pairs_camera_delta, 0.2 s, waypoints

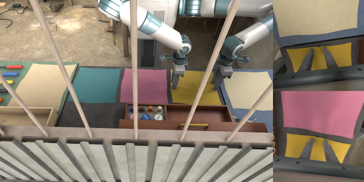R 205 -40 1032, 1 64 77, 3 -77 64, 38. L 425 -32 1024, 1 64 77, -4 77 -64, 38. Base. Camera 784, -1 -64 -77

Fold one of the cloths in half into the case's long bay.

R: position x=+0 y=+2 z=+2 rotation rx=+0.1 ry=+0.0 rz=+0.0 grip=-5 | L: position x=+0 y=+1 z=+2 rotation rx=+0.1 ry=-0.1 rz=+0.0 grip=-5 | base forward=+0 left=+0 turn_left=+0.0
